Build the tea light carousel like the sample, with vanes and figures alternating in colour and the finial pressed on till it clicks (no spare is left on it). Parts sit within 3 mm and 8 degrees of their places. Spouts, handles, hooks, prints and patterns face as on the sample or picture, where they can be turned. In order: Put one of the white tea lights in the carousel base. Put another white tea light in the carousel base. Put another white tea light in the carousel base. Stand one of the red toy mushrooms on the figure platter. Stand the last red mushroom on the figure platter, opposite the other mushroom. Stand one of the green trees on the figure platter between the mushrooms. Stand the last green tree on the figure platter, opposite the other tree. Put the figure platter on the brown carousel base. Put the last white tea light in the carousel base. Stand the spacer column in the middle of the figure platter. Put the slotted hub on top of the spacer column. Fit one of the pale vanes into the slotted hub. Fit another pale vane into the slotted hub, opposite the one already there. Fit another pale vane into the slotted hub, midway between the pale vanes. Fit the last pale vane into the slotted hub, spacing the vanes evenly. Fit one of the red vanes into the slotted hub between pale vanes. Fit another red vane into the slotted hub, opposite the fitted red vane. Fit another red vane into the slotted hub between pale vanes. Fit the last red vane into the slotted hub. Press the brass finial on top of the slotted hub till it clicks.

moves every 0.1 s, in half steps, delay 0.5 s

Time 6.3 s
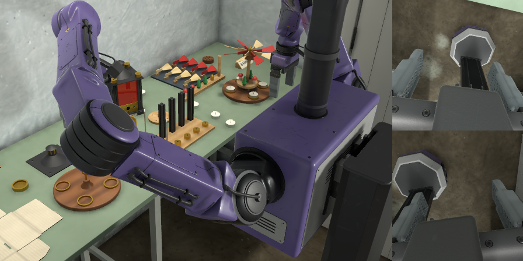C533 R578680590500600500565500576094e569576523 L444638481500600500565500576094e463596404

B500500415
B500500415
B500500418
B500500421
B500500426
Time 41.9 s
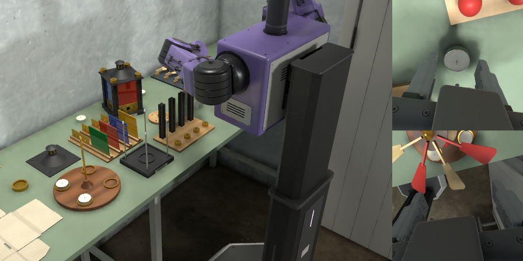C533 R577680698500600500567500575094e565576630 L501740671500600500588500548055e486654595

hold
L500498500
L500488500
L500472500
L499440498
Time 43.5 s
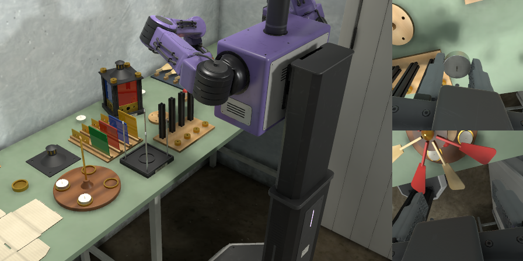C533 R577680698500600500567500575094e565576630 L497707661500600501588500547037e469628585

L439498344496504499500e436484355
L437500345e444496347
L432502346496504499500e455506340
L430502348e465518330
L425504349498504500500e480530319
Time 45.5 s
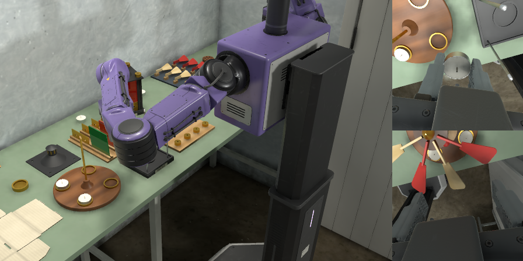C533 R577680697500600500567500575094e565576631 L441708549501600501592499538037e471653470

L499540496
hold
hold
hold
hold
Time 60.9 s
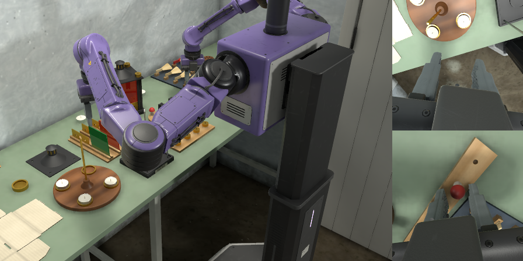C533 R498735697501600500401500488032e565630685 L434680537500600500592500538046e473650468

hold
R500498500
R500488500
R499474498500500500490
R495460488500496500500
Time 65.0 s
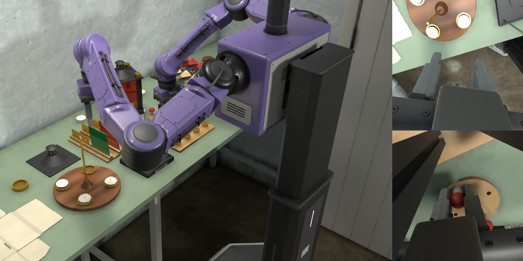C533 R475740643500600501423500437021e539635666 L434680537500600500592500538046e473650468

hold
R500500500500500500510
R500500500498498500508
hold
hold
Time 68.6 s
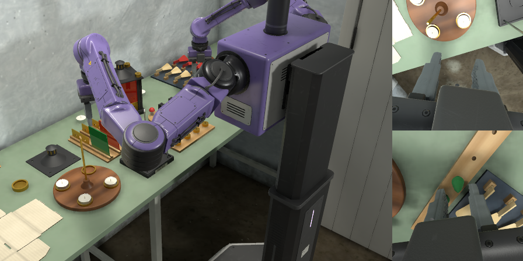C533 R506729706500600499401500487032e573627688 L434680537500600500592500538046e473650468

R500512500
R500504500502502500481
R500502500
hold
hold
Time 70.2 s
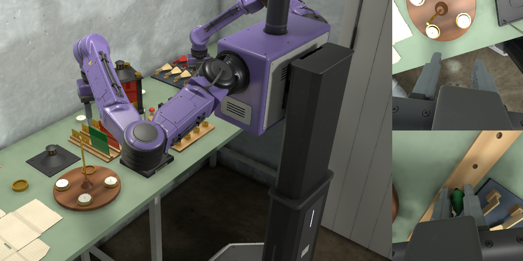C533 R505735704500600500401500489020e570630688 L434680537500600500592500538046e473650468

R409486357500530500500e409490429
R409488357500530500500
R409494357500530500500
R412504360500528502500
R426524380500524502500
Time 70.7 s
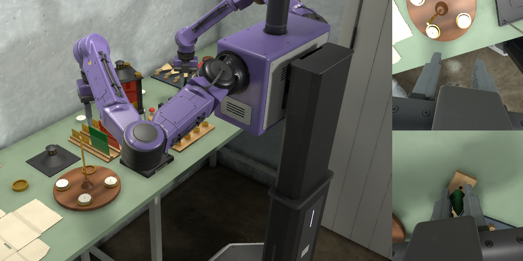C533 R490729681500600500400500505020e557624680 L434680537500600500592500538046e473650468

R442540405498518501500
R465550442
R482546473500506502500
R493532494
hold
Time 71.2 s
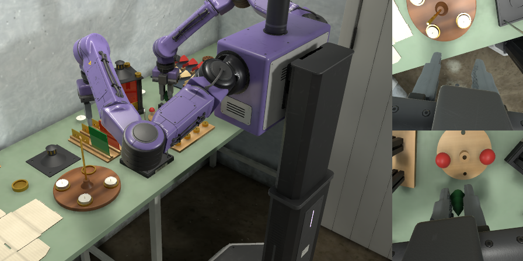C533 R472727651501600500404501526020e539623663 L434680537500600500592500538046e473650468

R502506500500500500500
hold
hold
hold
R500502500
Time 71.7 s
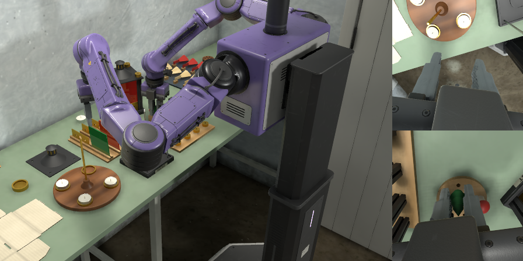C533 R465735639500600500406500534020e531631653 L434680537500600500592500538046e473650468

R500506500
R500510500
R500512500
R500512500
R500514500
R500514500
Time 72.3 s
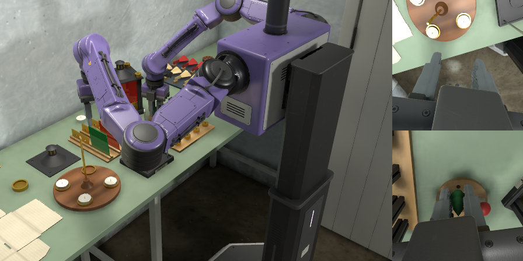C533 R465736639500600500406500534020e531632653 L434680537500600500592500538046e473650468

R500514500
R500514500
R500514500
R500514500
R500514500
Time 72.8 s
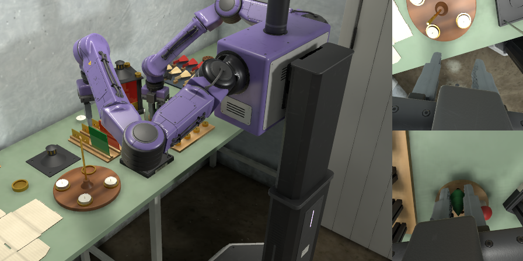C533 R465739639500600500406500534020e530634653 L434680537500600500592500538046e473650468

R500514500
hold
R500500500
hold
hold
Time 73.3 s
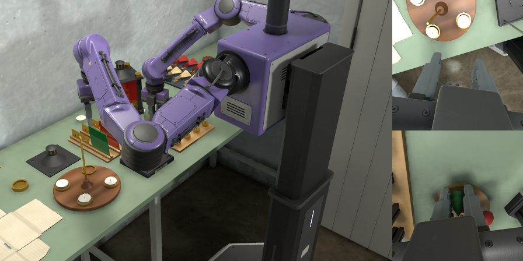C533 R464741639500600500406500534020e530635652 L434680537500600500592500538046e473650468

hold
hold
hold
R502500500500500500510
R502500500500500500509
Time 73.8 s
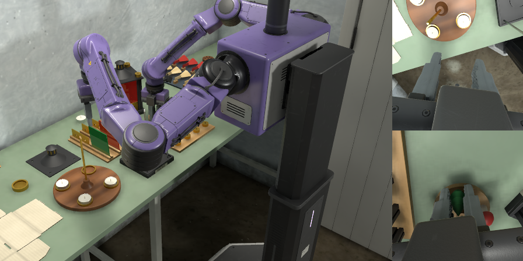C533 R464741639500600500406500534020e530635652 L434680537500600500592500538046e473650468

hold
hold
R500498500
R500486500
R500472500
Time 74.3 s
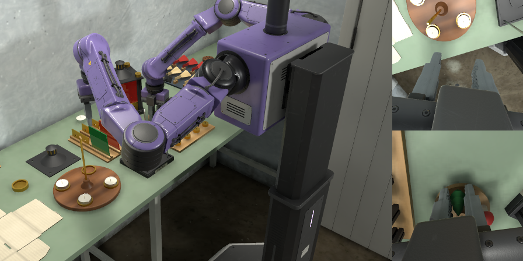C533 R465741639500600500406500534030e530636652 L434680537500600500592500538046e473650468

R500448500
R501432502
R505430512500496500500
R511438528500490500500
R522454559500480500500
R535466589500470500503
R544478617500462500500
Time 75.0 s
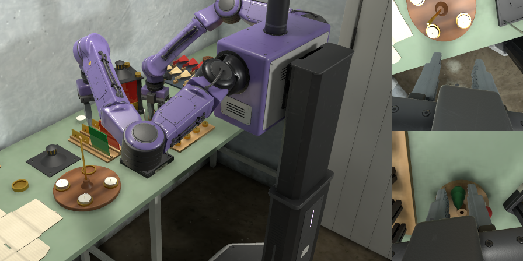C533 R465738639500600500406500534029e530632653 L434680537500600500592500538046e473650468

R553486631499458498500e568504581
R558490637500454498500
R564494636500454498500
R571494634500452500500
R578494630500452500500
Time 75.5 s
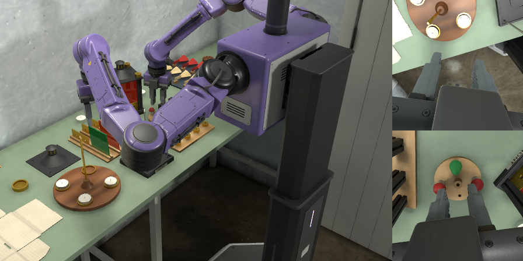C533 R467726646499600500403499526029e536624659 L434680537500600500592500538046e473650468

R586492625500452500500
R593492619500452500500e593508555
R599492614502452500500e599508550
R604494609500454500500e600512544
R604496603500454500500e596510535
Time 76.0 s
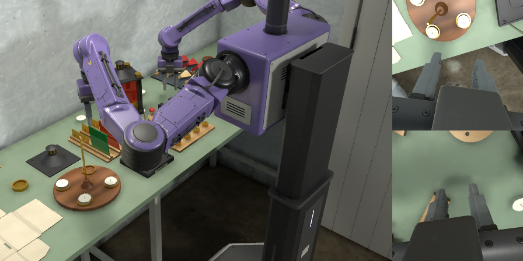C533 R478724673500600500400500495032e550624674 L434680537500600500592500538046e473650468

R599502596500458498500e586516528
R583512579500464498500
R565522560502472499500
R538530537
R518530517500492500500
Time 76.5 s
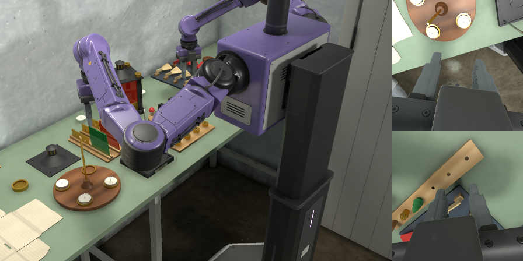C533 R496722698500600500408500462032e569626686 L434680537500600500592500538046e473650468

R507522506
hold
hold
hold
hold
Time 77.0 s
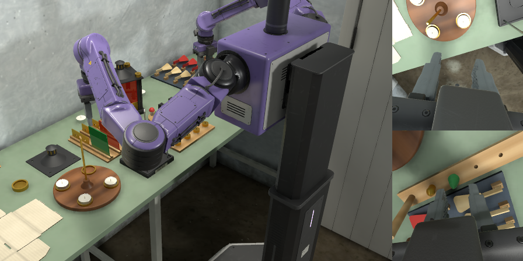C533 R512725714500600500419500441032e582629691 L434680537500600500592500538046e473650468

R498508500
R498520500
R498540500
R500554500
R502558500502500500500
R502552500
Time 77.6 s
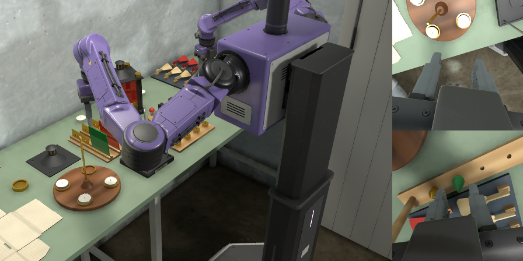C533 R513728715500600500420500440032e581631691 L434680537500600500592500538046e473650468

R500538500
R500524500
hold
R500504500500500500481
hold
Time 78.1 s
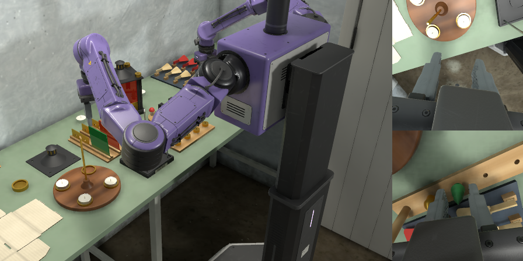C533 R513736715500600500420500440032e579635691 L434680537500600500592500538046e473650468

R500500500
hold
R500498500
R500488500
R498476500500500500490
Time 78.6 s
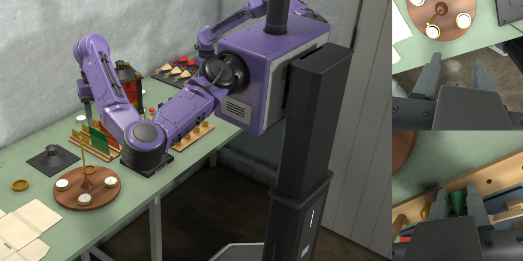C533 R513740715500600500420500440021e577637690 L434680537500600500592500538046e473650468

R493462494500504500500
R483456485500510500500e502478499
R459458465500520500500e481476493
R433468446500532500500e456482487
R409478427500542500500
R396488415500550500500
R394494405500554500500
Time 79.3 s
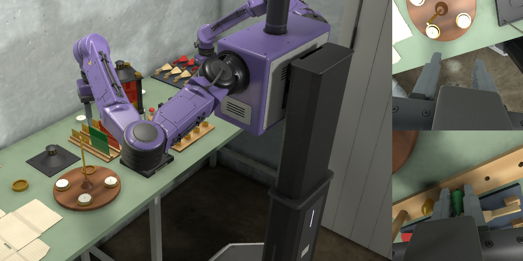C533 R512736714500600500420500441020e578634690 L434680537500600500592500538046e473650468

R396496397500554500500
R407498389500556502500
R414498383500556502500e420490449
R427498376500556502500e427486446
R434496371498556500500e430488443
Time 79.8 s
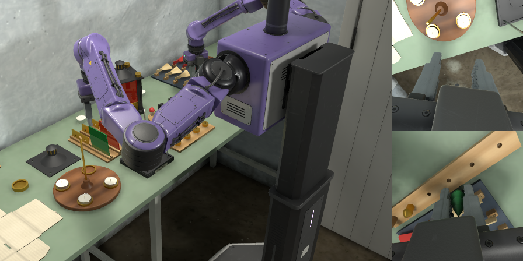C533 R500731704500600500409500459020e569632687 L434680537500600500592500538046e473650468

R442498372500554500500e435486440
R449504375500550500500e436490436
R459514393500542500500e447498443
R470524418500534502500
R482530450
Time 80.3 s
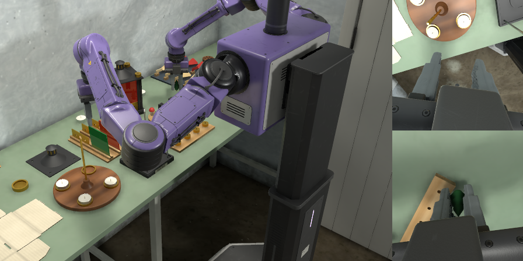C533 R481731681500600500400500497020e551629677 L434680537500600500592500538046e473650468

R492530475
R498522493498504500500
hold
R500504500
hold
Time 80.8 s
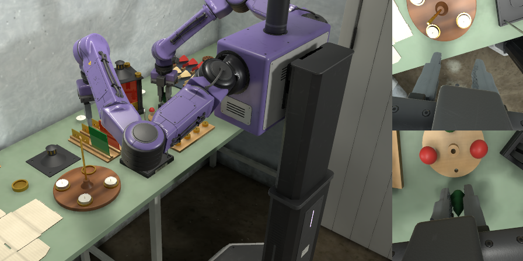C533 R471733656500600500405500532020e538628663 L434680537500600500592500538046e473650468

hold
R500502500
R500506500
R500510500
R500512500
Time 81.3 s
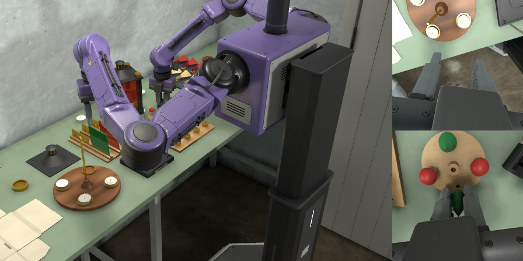C533 R470736654500600500406500535020e537630662 L434680537500600500592500538046e473650468

R500512500
R500514500
R500514500
R500514500
R500514500
R500514500
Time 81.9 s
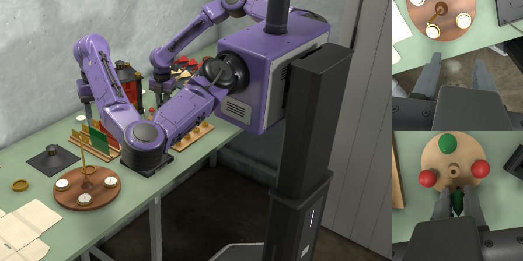C533 R470738654500600499406500535020e536631662 L434680537500600500592500538046e473650468

R500514500
R500514500
R500512500
hold
R500500500
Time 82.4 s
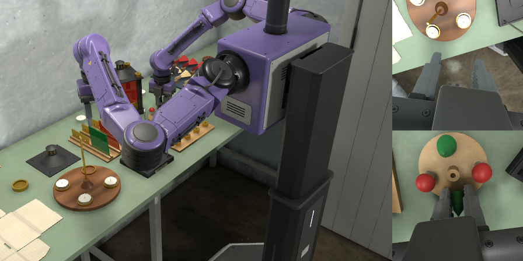C533 R470740654500600500406500535020e536633662 L434680537500600500592500538046e473650468

hold
hold
hold
hold
hold
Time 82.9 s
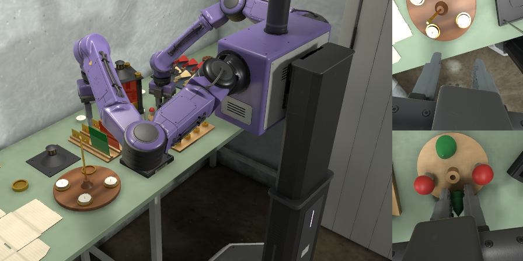C533 R470741654500600500406500535020e535635661 L434680537500600500592500538046e473650468

R500500500500500500510
hold
hold
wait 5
R502498500
R502488500
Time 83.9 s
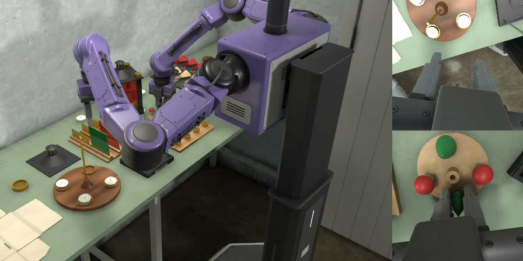C533 R470741654500600500406500535020e535634661 L434680537500600500592500538046e473650468

R500472500
R500448500
R500424500
R502400499
R505380497498502501500
R508366494493508504500
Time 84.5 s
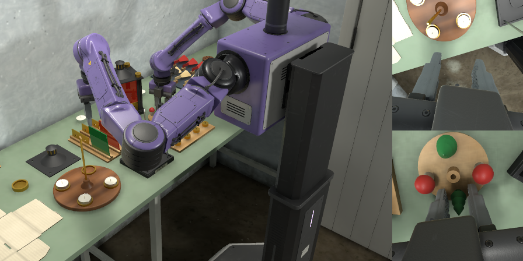C533 R470740654500600500406500535030e536633662 L434680537500600500592500538046e473650468

R515364489486516507500e560416524
R523386481479528511500e570432534
R529416474469538515500e576448542
R523446469461550523500e580466550
R508464467455560532540
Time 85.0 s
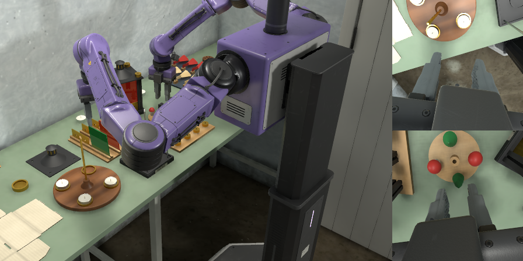C533 R470723654499600499407500535030e539622663 L434680537500600500592500538046e473650468

R485476471456562536540
R466488479462556536540
R458520487472546530532
R459558491479536526500
R466602495487526519500
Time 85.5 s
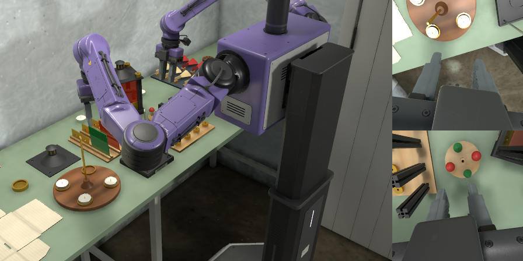C533 R475703649487598483417499556030e552608669 L434680537500600500592500538046e473650468

R476632498490518514500
R486642498
R494632499
R498604500500502502500
R500572500
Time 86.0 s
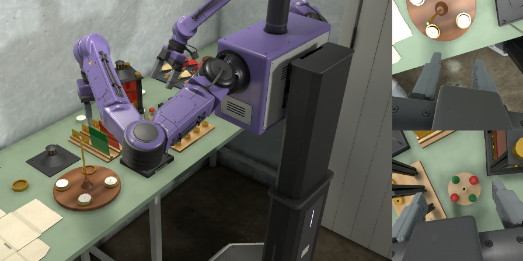C533 R468709645457585471444500583094e558612676 L434680537500600500592500538046e473650468

R502540500
R502518500
hold
hold
hold
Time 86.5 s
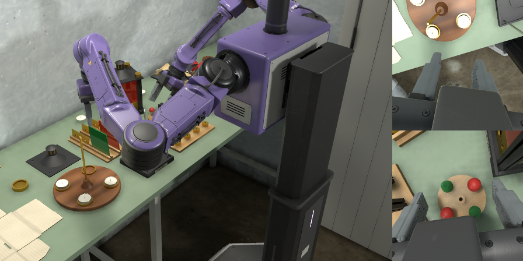C533 R466731645453583470448500585094e551627677 L434680537500600500592500538046e473650468

R500512500
R500524500500498502500
R500534500
R500534502
R500530500
R500524500
